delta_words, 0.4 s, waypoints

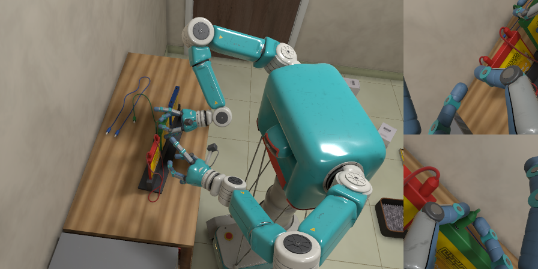R -80 991 841, -98 21 -2, -3 0 100, 11, tips 0 -11 122, 75 0 122, 0 14 122, -75 0 122. L -26 931 644, -77 21 60, 62 -1 79, 16, tips 0 15 123, 96 0 108, 0 -15 123, -96 0 108. Base. Camera 1196, 5 78 63, 100 -6 0

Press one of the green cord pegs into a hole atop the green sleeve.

R left 1 up 4 away 1 tipright 2 close 1t500500500i514500492m500499500r486500491 L right 0t500500500i499500500m500500500r500500500 B500500500
